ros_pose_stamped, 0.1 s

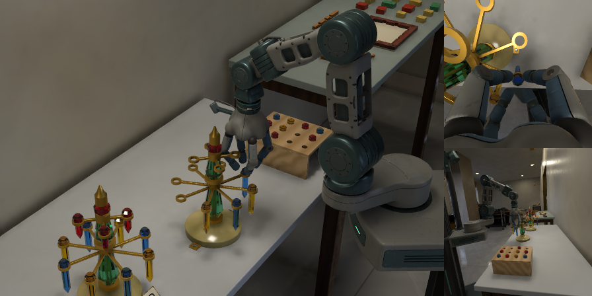R 428 -123 174, 0 -1 -100, -98 -21 0, 31, tips 0 -25 157, 25 0 158, 0 25 158, -25 0 157. Base. Camera 561 1347 1142, -4 -85 -53, -100 4 2
pose: {position: {x: 0.4284, y: -0.1234, z: 0.1745}, orientation: {x: 0.778, y: -0.628, z: 0.003, w: 0.002}}
gripper: {position: 0.0312}
thumb: {thumb_x: 0.0000, thumb_y: -0.0248, thumb_z: 0.1571}
index: {index_x: 0.0253, index_y: 0.0000, index_z: 0.1578}
middle: {middle_x: 0.0000, middle_y: 0.0254, middle_z: 0.1577}
ring: {ring_x: -0.0249, ring_y: 0.0000, ring_z: 0.1574}
base: {forward: 0.0000, left: 0.0000, turn_left: 0.000}

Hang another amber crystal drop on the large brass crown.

pose: {position: {x: 0.4211, y: -0.1398, z: 0.1985}, orientation: {x: 0.778, y: -0.629, z: 0.003, w: 0.002}}
gripper: {position: 0.0316}
thumb: {thumb_x: 0.0000, thumb_y: -0.0245, thumb_z: 0.1572}
index: {index_x: 0.0255, index_y: 0.0000, index_z: 0.1578}
middle: {middle_x: 0.0000, middle_y: 0.0252, middle_z: 0.1576}
ring: {ring_x: -0.0253, ring_y: 0.0000, ring_z: 0.1574}
